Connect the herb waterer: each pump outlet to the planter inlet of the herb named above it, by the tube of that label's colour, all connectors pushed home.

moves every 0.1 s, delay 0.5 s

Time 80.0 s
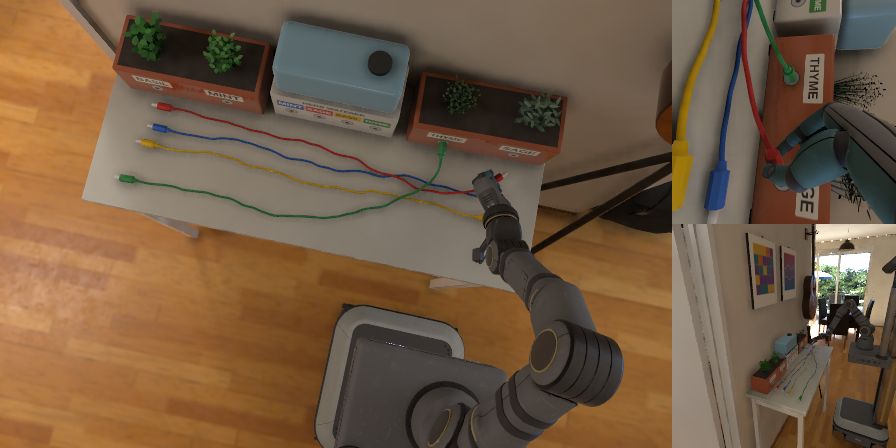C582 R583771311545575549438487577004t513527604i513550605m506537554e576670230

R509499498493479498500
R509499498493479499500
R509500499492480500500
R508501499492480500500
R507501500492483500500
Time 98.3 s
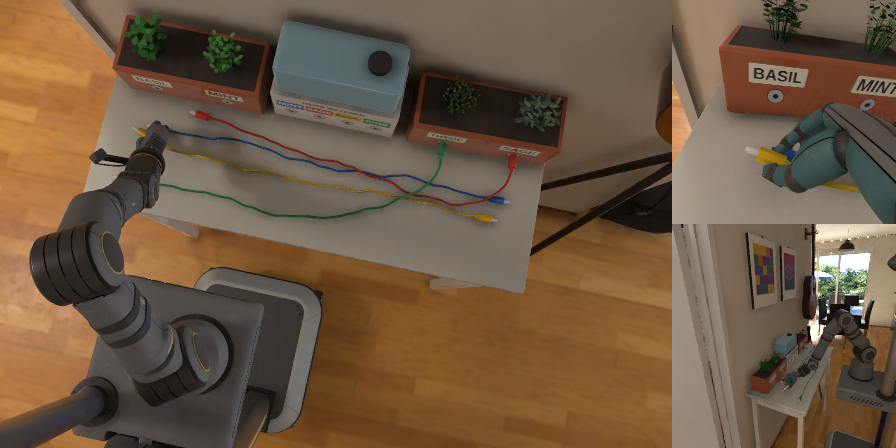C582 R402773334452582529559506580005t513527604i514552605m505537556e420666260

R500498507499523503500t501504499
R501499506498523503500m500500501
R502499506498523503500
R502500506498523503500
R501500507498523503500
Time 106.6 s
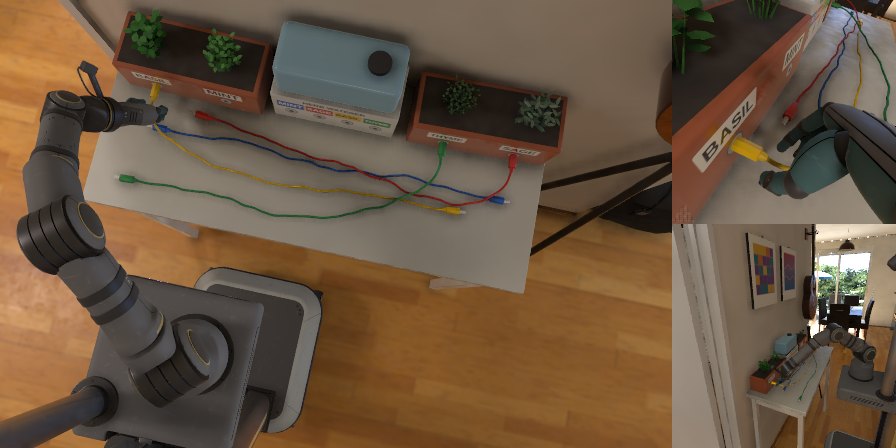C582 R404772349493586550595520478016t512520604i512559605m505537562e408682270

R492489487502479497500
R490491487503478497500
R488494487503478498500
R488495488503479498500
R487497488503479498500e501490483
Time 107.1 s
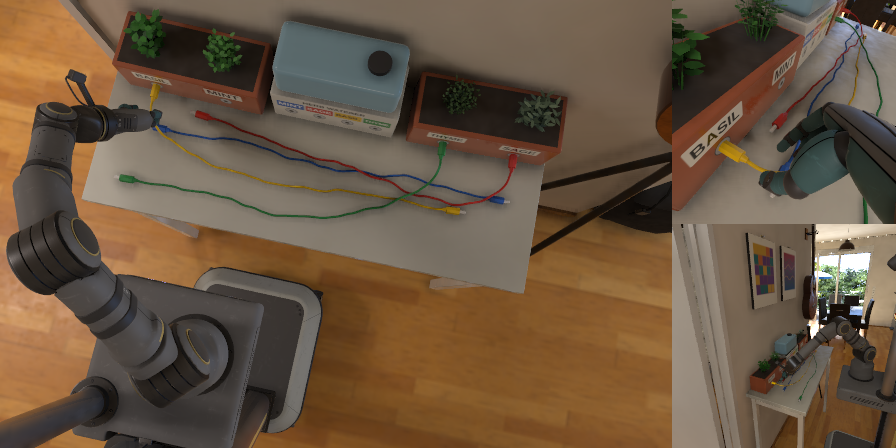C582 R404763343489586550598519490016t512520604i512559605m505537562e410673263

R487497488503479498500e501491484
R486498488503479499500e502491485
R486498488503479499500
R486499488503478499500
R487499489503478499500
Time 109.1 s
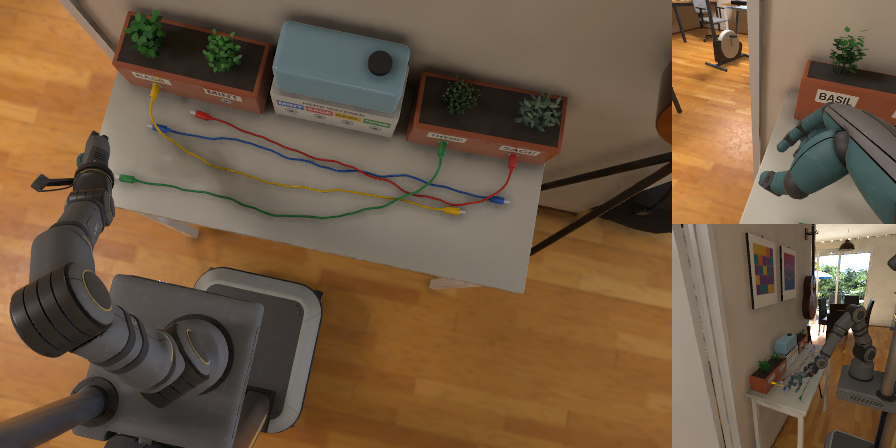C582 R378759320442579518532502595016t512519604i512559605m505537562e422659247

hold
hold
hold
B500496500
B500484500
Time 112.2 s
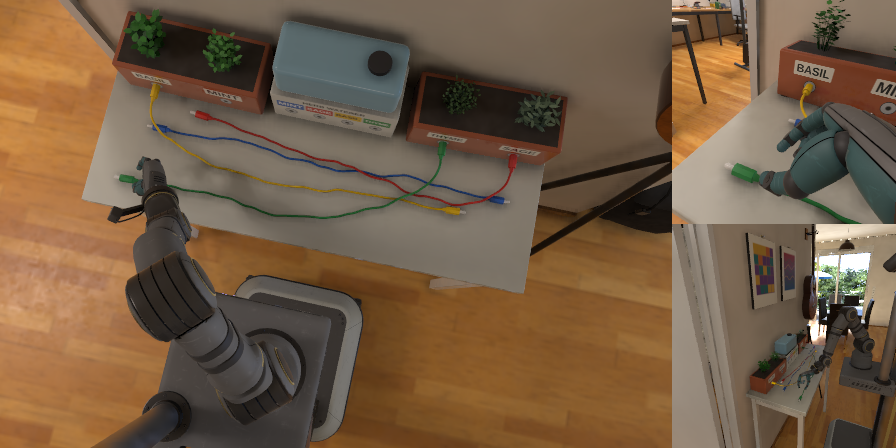C582 R399771311438578510516500599016t512519604i512559605m505537562e449667252

R498504500
R494508501
R489513502
R487514503
R488514502
R491511501
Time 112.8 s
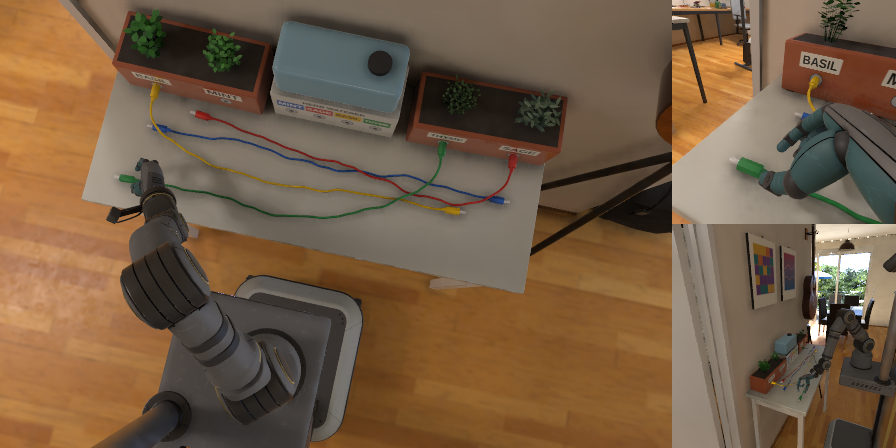C582 R398774311438578510516500599016t512519604i512559605m505537562e447669254

R495507501
hold
hold
hold
Rt500503500i500497500
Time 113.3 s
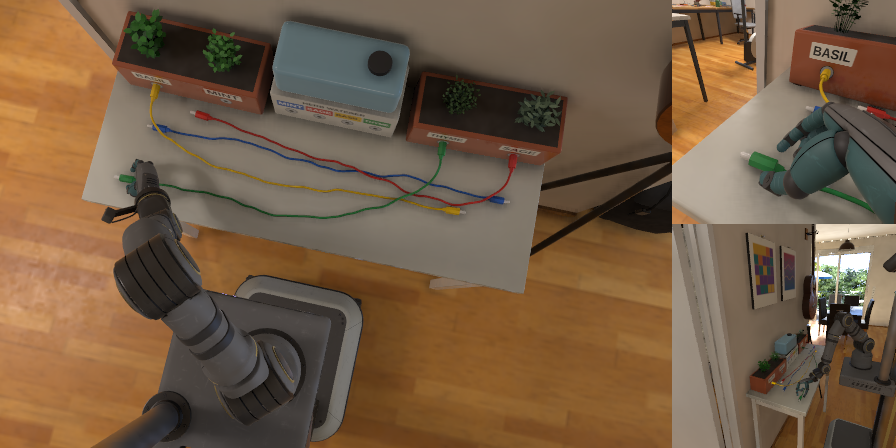C582 R393780312438578510516500599016t512519604i512559605m505537562e442674258

R501500500t500505500i500495500
Ri500495500
Rt500504500i500495500
Rt500504500i501495500
R501498500i501494500
R501493500t500504500i501494500
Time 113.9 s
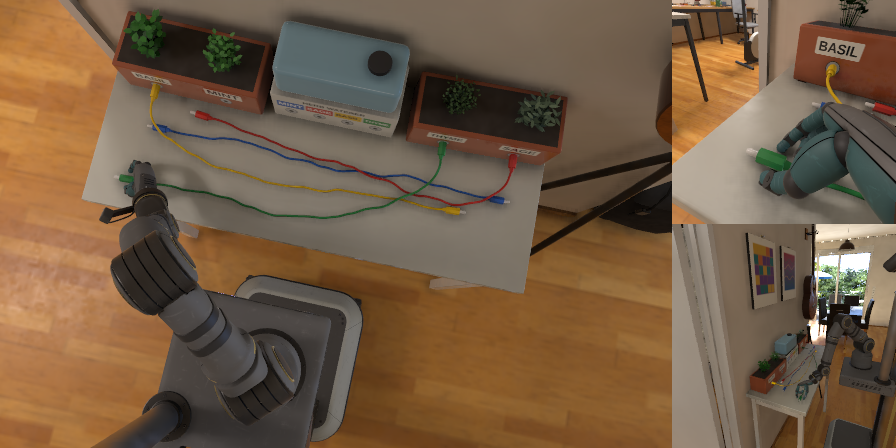C582 R392781312438578510516500599013t513522604i512557605m505537562e442675258

R502486501t500502499i500497499
R505476501t501507498i501494497m500500499
R511469503500502500500t501511496i502490495m500500497
R524467506500507500500t501512496i502489496
R537469509500512500500m500500497
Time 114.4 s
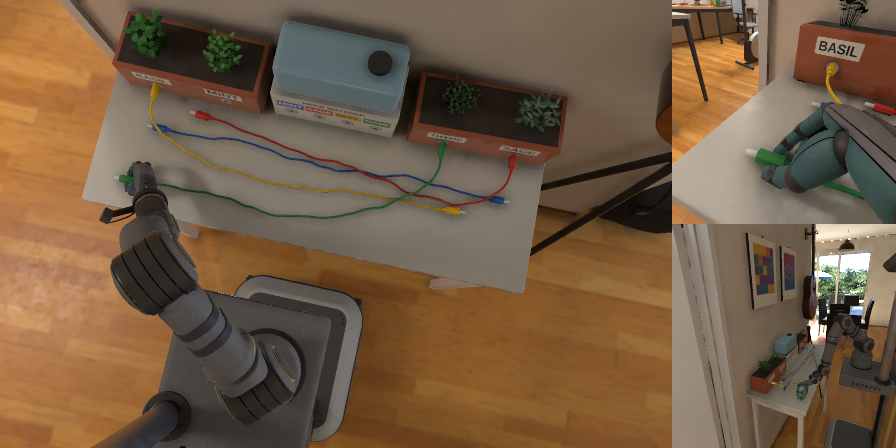C582 R392781312438578510517500599006t513525605i513551606m505537562e442675258

R547476512500517500500m500500497
R552483513500520500500
R554488514500521500500m500500497
R555490513500522500500
R556492512500522499500
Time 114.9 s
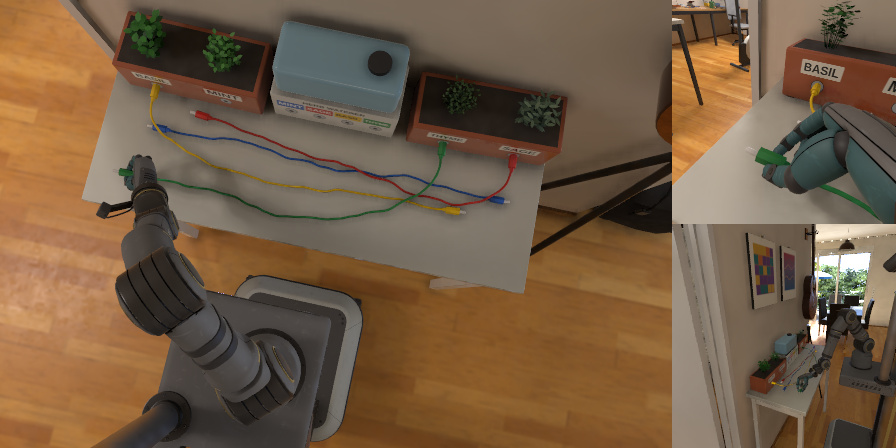C582 R397770313439578513521500598004t513527604i514550605m505537559e446668252

R556493510500522499500m500500498
R557494508499522499500
R557495506499522500500
R557497505499522500500m500501498
R557498504500522499500
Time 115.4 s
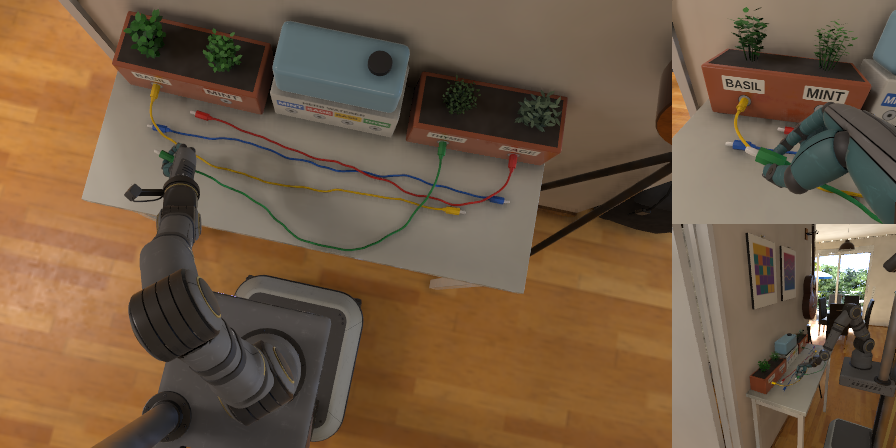C582 R423763320447578533553500585004t513527604i514550605m506537555e454661244

R557499503500522499500
R557500501500522499500
R557501500499522500500e500502504
R557502499499522500500e500503506
R556502499500522500500
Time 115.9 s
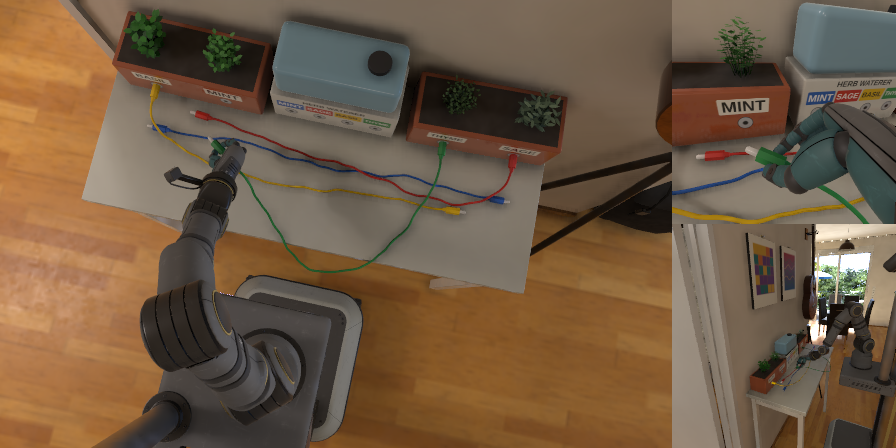C582 R449761324461579548578500562005t513527604i514550605m506538553e457659242

R557503499500522499500
R557503498499522499500
R557503498499522500500
R556503498499522500500
R556503498500522500500
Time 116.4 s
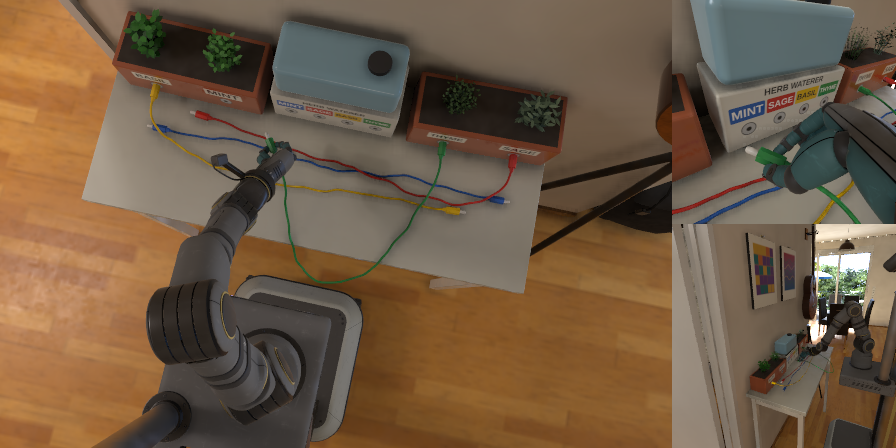C582 R474761324479579558594501533005t513527604i514550605m506538552e458660244

R556504499500521499500
R554507500500518500500
R544515503499513500500
R530521505499508500500
R516522506t502511497
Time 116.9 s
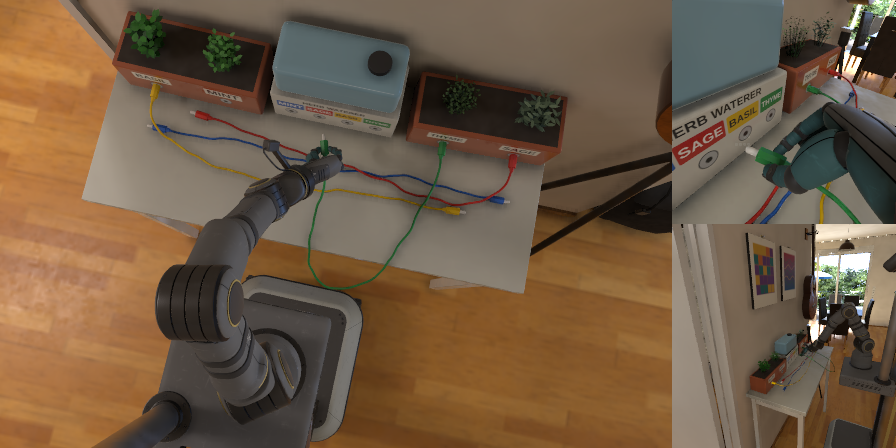C582 R498762323498580560600501503005t513527604i514550605m506538552e460662249

R507518506
R503511504
hold
hold
hold
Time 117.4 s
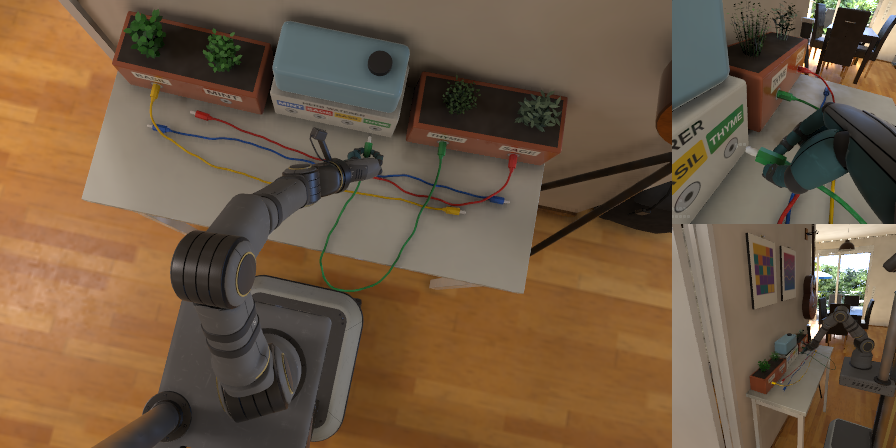C582 R518769325512580559598500480005t513527604i514550605m506538552e462670261

R501500503499500500500
R502500506497500500500
R503500509496500501500
R503499510
R503499508
R502499507
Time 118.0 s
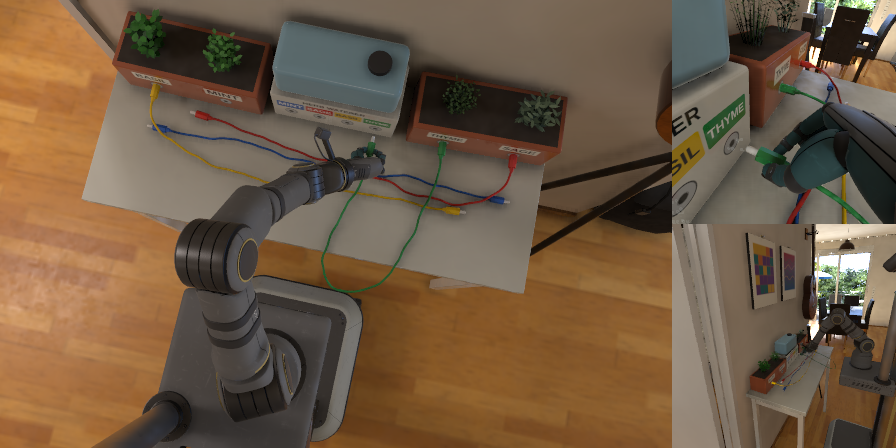C582 R519772326512580559598500480005t514527604i514550605m506538552e462673263

R502500506
R501500506
R501500505
R501500504
hold
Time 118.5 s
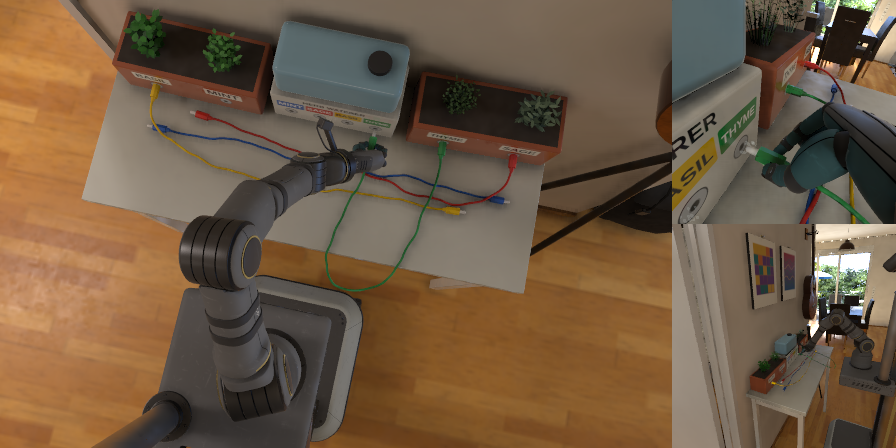C582 R520772329511582555598500480005t514527604i514550605m506538552e463674265

R501500503
hold
hold
hold
R501499502499500500500t503518493i503483493m500500501
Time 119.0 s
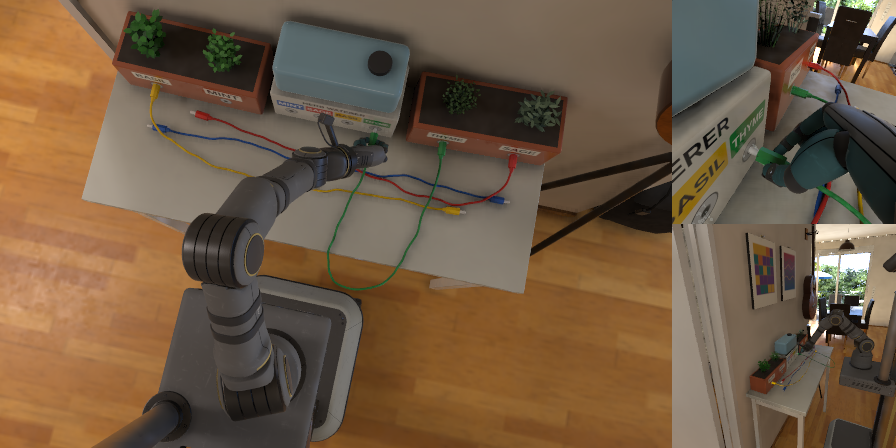C582 R520772331511582556598500480005t513527604i513550605m506538552e464675266

R501499503t504525489i504475488
R501499505498500500500t504526488i504475487
R500500507i504474487
R499500509t505525489
R499500509
R499499510
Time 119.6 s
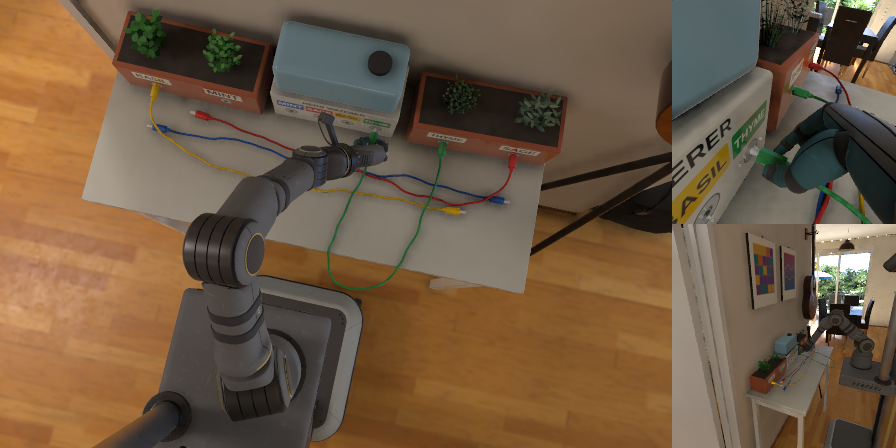C582 R520772331511583555598500480004t513528604i514550605m506538553e464675266

R500500511
R500500512
R500500513
hold
R499500509
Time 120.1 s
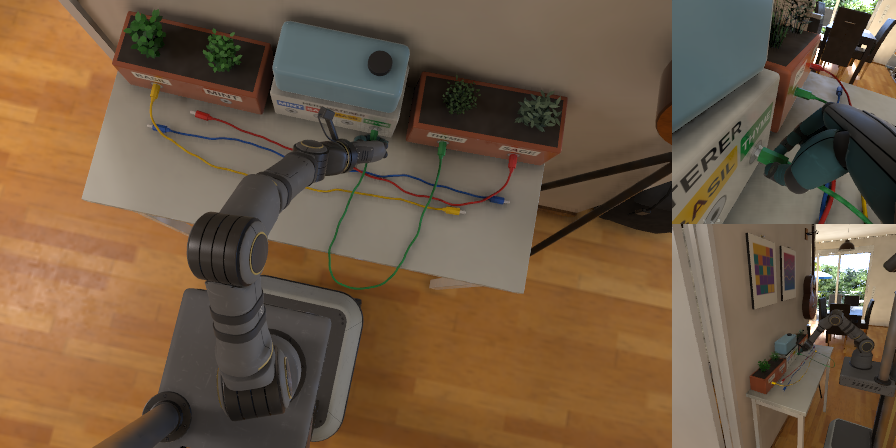C582 R520772333512584553598500479003t512528604i513550605m506538553e465675266

Rt505524489m500500499
hold
hold
R499500505
R498501501
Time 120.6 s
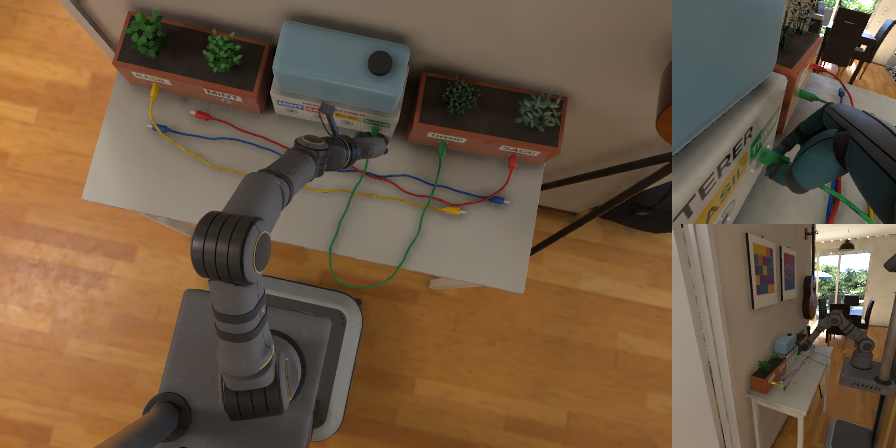C582 R520772335512584553598500479003t510529603i513551605m506538553e466676267

R498501499
R497500497
hold
R498500498500499501500
R498500499
hold
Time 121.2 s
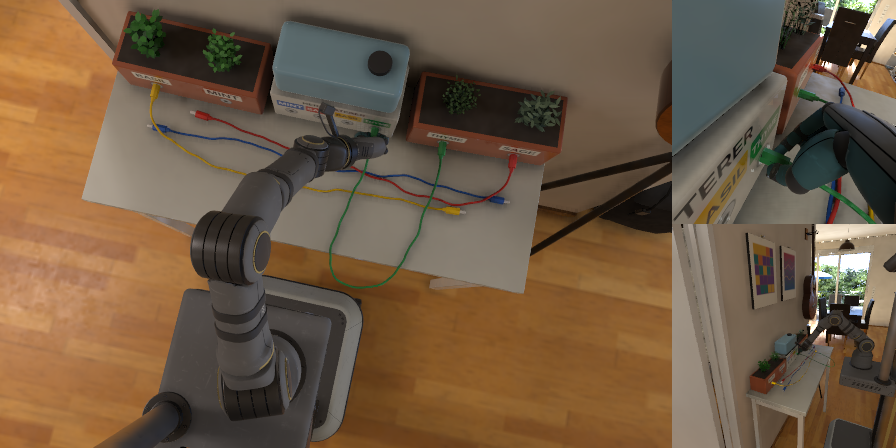C582 R520772335512584554598500479003t511529603i513551605m506538552e466676267

hold
Rt501513496i502485495
R498500500t499500500i500499500
Rt500499500i500501500
Rt500498500i500501500
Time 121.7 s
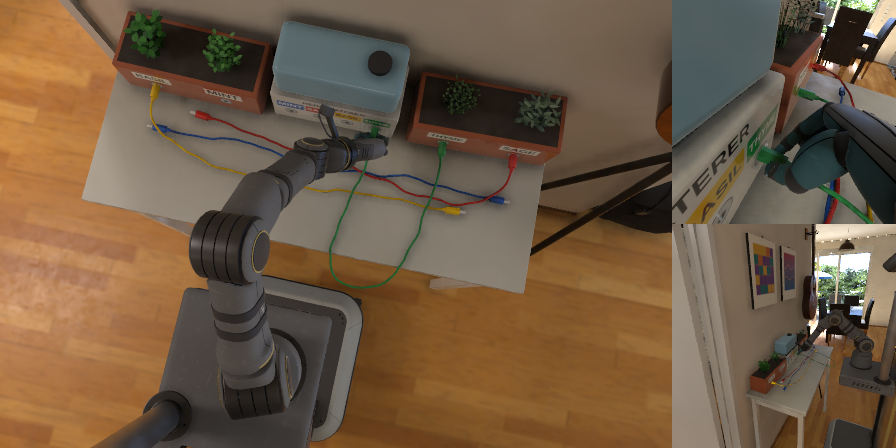C582 R520772334511584554598500480003t512529603i513551605m506538552e465675266

R499500500t500498499i500501499
Rt500497500i500501499
Rt500493500i500505499m500499504
Rt500494501m500499505
Rt501495501m500500505
Ri500501500m500500505
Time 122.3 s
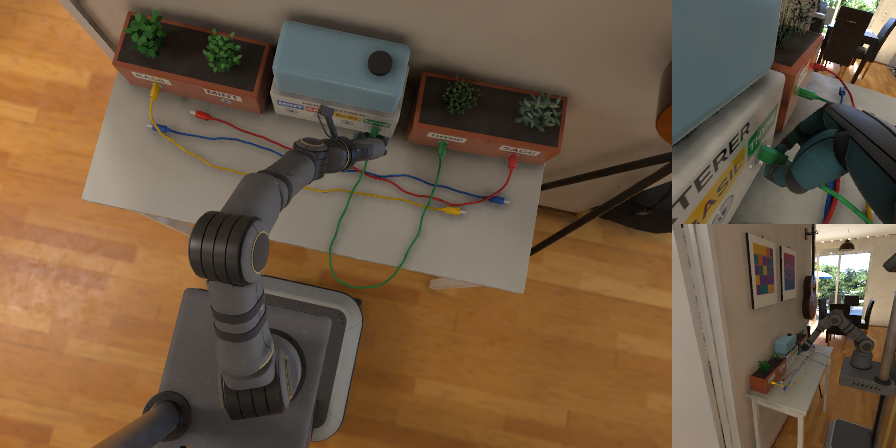C582 R520772334511584554598500480006t512527604i513555606m506538552e465675266

R500497498m500500505
R500492495
R500485490499499500500e497487487
R500478484498496500500
R502476482497491500500
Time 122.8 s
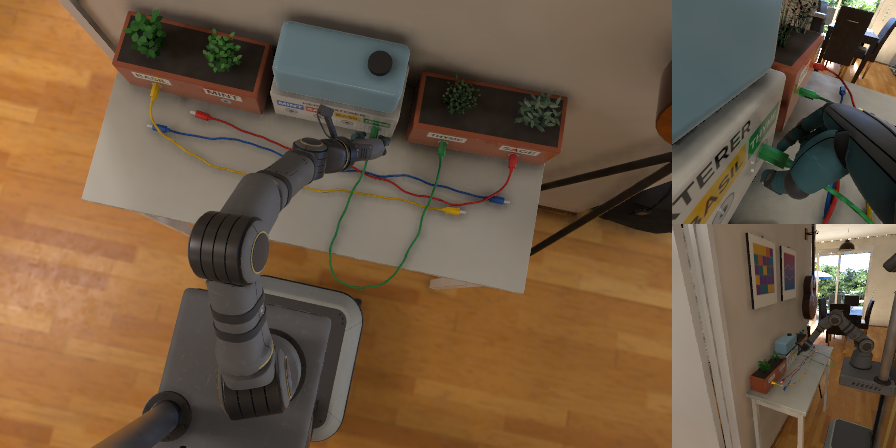C582 R519772334510584554598500480015t512521604i513560605m506537557e465675266

R504479482496486499500
R507485483494482499500
R509489484492480498500
R510491484491480496500
R512493484491480495500
